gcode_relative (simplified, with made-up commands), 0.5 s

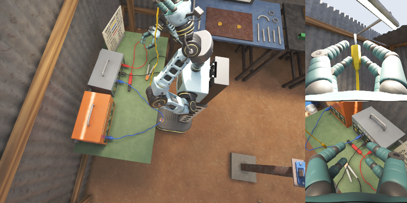R 386 -206 1156, 51 61 -60, 77 -64 0, 40, tips 19 -28 131, 19 28 131, -19 28 131, -19 -28 131. L 295 64 1849, 57 -42 71, -60 -80 0, 27, tips 19 21 131, 19 -21 131, -19 -14 129, -19 17 131. Base. Camera 278 550 2204, 0 -31 -95, -99 -14 5

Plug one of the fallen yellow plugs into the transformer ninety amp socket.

T1 G91 G1 X0.3 Y0.0 Z-0.1 A0.0 B0.0 C0.0 S40.0
T2 G91 G1 X0.6 Y0.0 Z-0.1
